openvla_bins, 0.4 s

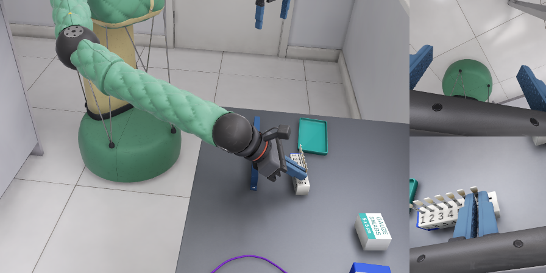R 229 87 1028, 81 45 38, -1 65 -76, 5. L 208 -363 1332, -3 78 63, -73 41 -55, 110. Camera 755, 3 -78 -62

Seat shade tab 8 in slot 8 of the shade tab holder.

128 129 128 127 129 128 20 128 128 128 128 128 128 255
